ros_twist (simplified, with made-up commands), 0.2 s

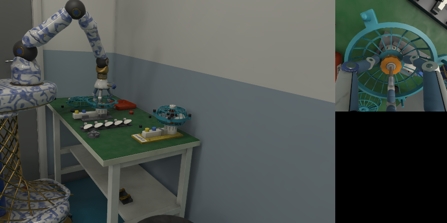R 406 -189 92, 0 1 -100, -93 37 0, 61, tips 0 -38 147, 33 19 147, -33 19 147. Base. Camera -667 -1376 509, 81 53 -27, 57 -82 9

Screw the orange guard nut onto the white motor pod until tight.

twist: {linear: {x: 0.000, y: -0.001, z: -0.006}, angular: {x: 0.00, y: 0.00, z: 0.00}}
gripper: {position: 0.039}
thumb: {thumb_x: 0.000, thumb_y: 0.048, thumb_z: 0.000}
index: {index_x: -0.042, index_y: -0.022, index_z: 0.000}
middle: {middle_x: 0.042, middle_y: -0.026, middle_z: 0.000}
cmd_vel: {linear: {x: 0.000, y: 0.000}, angular: {z: 0.00}}
